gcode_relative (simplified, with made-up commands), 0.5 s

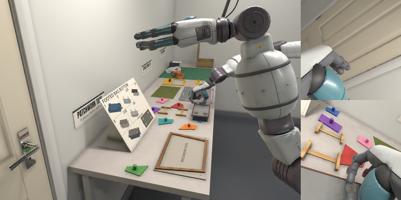R 747 -445 48, 0 1 -100, 96 -28 0, 6, tips 24 37 133, 36 73 135, 9 54 86. L 838 365 588, 89 -45 -9, -43 -88 19, 119, tips 21 14 152, 30 -130 154, 6 -130 154. Base. Camera 671 1017 636, 26 -89 -36, -96 -28 -1

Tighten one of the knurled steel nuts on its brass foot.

T1 G91 G1 X-1.7 Y-0.4 Z-1.1 A0.2 B0.2 C-29.1 S0.0
T1 M100 (thumb) 1.2 0.6 -0.2
T1 M100 (index) 1.0 -0.5 -0.5
T1 M100 (middle) 0.0 0.2 -4.6
M100 (base) 0.1 0.1 0.1
